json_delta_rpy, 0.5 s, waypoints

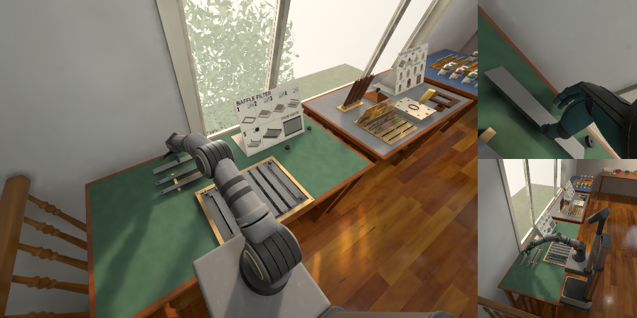R 688 91 49, 0 0 -100, 100 2 0, 43, tips 13 11 104, 18 67 105, 3 67 105. Base. Camera 7 120 741, 56 -33 -76, -51 -86 0

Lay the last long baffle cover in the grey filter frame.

{"arm": {"position": {"x": 0.5, "y": -1.2, "z": -27.0}, "grip": 0.54, "thumb": {"thumb_x": -0.1, "thumb_y": -0.7, "thumb_z": 0.0}, "index": {"index_x": -0.1, "index_y": -0.4, "index_z": 0.0}, "middle": {"middle_x": 0.0, "middle_y": 0.1, "middle_z": 0.0}}}
